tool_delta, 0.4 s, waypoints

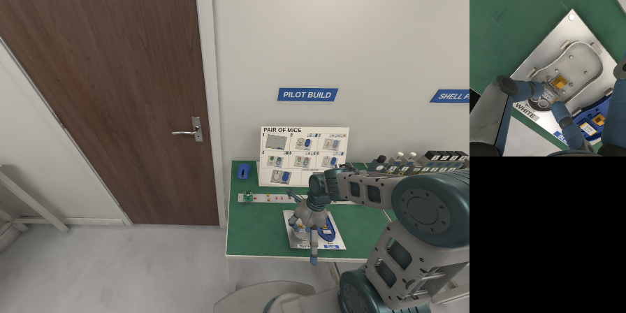R 269 668 353, 0 100 0, 100 0 -4, 21, tips 0 -20 157, 124 0 138, 0 20 157, -124 0 138. Base. Camera 708, 0 64 76, 100 0 0

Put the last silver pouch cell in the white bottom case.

R500500502500500500494t500505500i501500500m500495500r500500500 B500500500
